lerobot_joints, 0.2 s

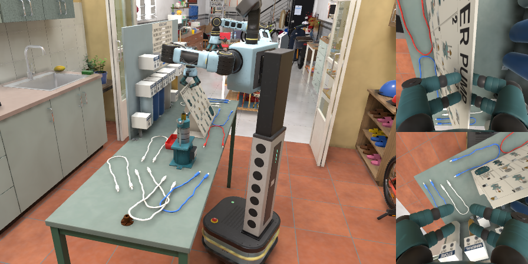R joints 131 59 -114 101 112 -98 -51, 456 -289 389, 0 0 -100, 0 100 0, 22, tips 19 -19 109, 19 19 109, -19 19 109, -19 -19 109. L joints 96 22 -98 101 94 -83 -78, 426 22 231, 0 0 -100, 92 39 0, 2, tips 19 9 108, 19 -9 108, -19 -8 108, -19 9 109. Torso joints 793. Base. Camera -642 1472 722, 52 -76 -40, -82 -58 3
{"right_j1.pos": 130.6, "right_j2.pos": 58.6, "right_j3.pos": -113.8, "right_j4.pos": 100.7, "right_j5.pos": 111.6, "right_j6.pos": -97.6, "right_j7.pos": -50.5, "right_grip.pos": 19, "right_thumb_x.pos": 18.6, "right_thumb_y.pos": -19.1, "right_thumb_z.pos": 109.2, "right_index_x.pos": 18.6, "right_index_y.pos": 18.9, "right_index_z.pos": 109.1, "right_middle_x.pos": -18.6, "right_middle_y.pos": 19.5, "right_middle_z.pos": 109.3, "right_ring_x.pos": -18.6, "right_ring_y.pos": -19.4, "right_ring_z.pos": 109.3, "left_j1.pos": 96.2, "left_j2.pos": 22.1, "left_j3.pos": -98.1, "left_j4.pos": 101.1, "left_j5.pos": 94.4, "left_j6.pos": -83.2, "left_j7.pos": -78.5, "left_grip.pos": 2, "left_thumb_x.pos": 18.5, "left_thumb_y.pos": 9.4, "left_thumb_z.pos": 108.1, "left_index_x.pos": 18.6, "left_index_y.pos": -8.7, "left_index_z.pos": 107.7, "left_middle_x.pos": -18.6, "left_middle_y.pos": -8.5, "left_middle_z.pos": 107.5, "left_ring_x.pos": -18.6, "left_ring_y.pos": 9.0, "left_ring_z.pos": 109.1, "t1.pos": 792.6, "forward.pos": 0.0, "left.pos": 0.0, "turn_left.pos": 0.0}

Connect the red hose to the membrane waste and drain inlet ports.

{"right_j1.pos": 130.6, "right_j2.pos": 58.6, "right_j3.pos": -113.8, "right_j4.pos": 100.7, "right_j5.pos": 111.6, "right_j6.pos": -97.6, "right_j7.pos": -50.5, "right_grip.pos": 19, "right_thumb_x.pos": 18.6, "right_thumb_y.pos": -18.8, "right_thumb_z.pos": 109.1, "right_index_x.pos": 18.6, "right_index_y.pos": 18.9, "right_index_z.pos": 109.5, "right_middle_x.pos": -18.6, "right_middle_y.pos": 20.1, "right_middle_z.pos": 109.5, "right_ring_x.pos": -18.6, "right_ring_y.pos": -19.4, "right_ring_z.pos": 109.4, "left_j1.pos": 96.3, "left_j2.pos": 22.0, "left_j3.pos": -98.3, "left_j4.pos": 101.5, "left_j5.pos": 94.0, "left_j6.pos": -83.2, "left_j7.pos": -78.1, "left_grip.pos": 7, "left_thumb_x.pos": 18.5, "left_thumb_y.pos": 13.3, "left_thumb_z.pos": 108.1, "left_index_x.pos": 18.6, "left_index_y.pos": -12.7, "left_index_z.pos": 107.7, "left_middle_x.pos": -18.6, "left_middle_y.pos": -12.5, "left_middle_z.pos": 107.5, "left_ring_x.pos": -18.6, "left_ring_y.pos": 13.0, "left_ring_z.pos": 109.1, "t1.pos": 792.6, "forward.pos": -0.1, "left.pos": 0.0, "turn_left.pos": 0.0}
